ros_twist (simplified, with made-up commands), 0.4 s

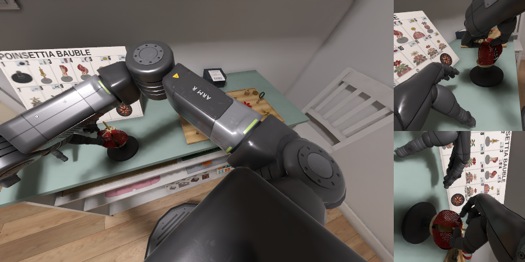R 489 -9 927, -5 -65 -76, 100 -8 1, 14, tips 17 26 106, 17 66 108, 6 44 69, -9 41 61, -21 40 55. L 563 86 861, -37 -39 -84, -31 91 -29, 96, tips 15 12 123, 21 -106 124, 4 -106 125, -13 -107 122, -28 -104 102. Base. Head -43 49. Camera 101 -51 1308, 40 -44 -80, -67 -74 7

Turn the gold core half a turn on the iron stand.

right_twist: {linear: {x: 0.000, y: 0.000, z: 0.000}, angular: {x: 0.00, y: 0.00, z: 0.00}}
right_gripper: {position: 0.019}
right_thumb: {thumb_x: -0.003, thumb_y: -0.005, thumb_z: 0.001}
right_index: {index_x: -0.003, index_y: 0.012, index_z: 0.000}
right_middle: {middle_x: 0.000, middle_y: 0.000, middle_z: 0.009}
right_ring: {ring_x: 0.000, ring_y: -0.003, ring_z: 0.009}
right_little: {little_x: -0.001, little_y: 0.001, little_z: 0.004}
left_twist: {linear: {x: 0.000, y: 0.000, z: 0.000}, angular: {x: 0.00, y: 0.00, z: 0.00}}
left_gripper: {position: 0.096}
left_thumb: {thumb_x: 0.000, thumb_y: 0.000, thumb_z: 0.000}
left_index: {index_x: 0.000, index_y: 0.000, index_z: 0.000}
left_middle: {middle_x: 0.000, middle_y: 0.000, middle_z: 0.000}
left_ring: {ring_x: 0.000, ring_y: 0.000, ring_z: 0.000}
left_little: {little_x: 0.000, little_y: 0.000, little_z: 0.000}
cmd_vel: {linear: {x: 0.000, y: 0.000}, angular: {z: 0.000}}
head: {pan: 0.00, tilt: 0.00}
